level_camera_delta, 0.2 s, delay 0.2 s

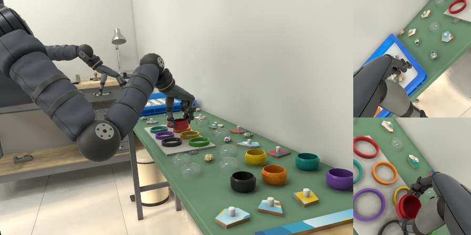R -6 231 948, 0 100 0, 77 0 64, 47, tips 15 15 124, 24 76 125, 6 77 125, -10 42 56, -22 42 51. L -315 166 1362, 0 100 1, -100 0 -9, 96, tips 15 12 123, 21 -106 124, 4 -106 125, -13 -107 122, -28 -104 102. Base. Camera 301, -2 22 97, 100 8 0

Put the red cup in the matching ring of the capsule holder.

R487500599500500500485t501515498i499493499m500493498r500499500l501500500 L500500500500500500500
